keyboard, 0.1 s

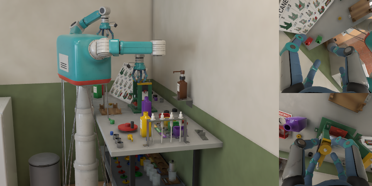R 1 427 2431, 1 100 1, 22 -1 98, 41, tips 0 -27 123, 27 0 123, 0 27 123, -27 0 123. L -264 168 2791, -1 100 0, 47 0 -88, 38, tips 0 25 123, 63 0 123, 0 -27 123, -63 0 123. Base. Camera 646, 0 21 98, 100 0 0

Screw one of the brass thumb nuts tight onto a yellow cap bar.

R> q12 L> x1
